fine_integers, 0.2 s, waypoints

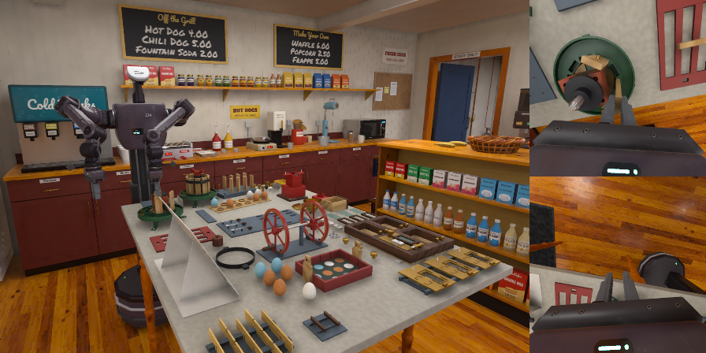R 600 -299 220, 0 0 -100, -96 -29 0, 18. L 531 -21 179, 0 0 -100, 95 -30 0, 10. Base. Camera 2199 -316 621, -85 47 -22, 48 87 -1
59951,-29891,22003,-25251,18650,2,1776,53122,-2055,17921,25328,18546,-61,977,0,0,0

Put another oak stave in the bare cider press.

59948,-29870,22008,-25256,18651,-1,1776,53090,-2047,16836,25321,18548,-48,26,0,2,3
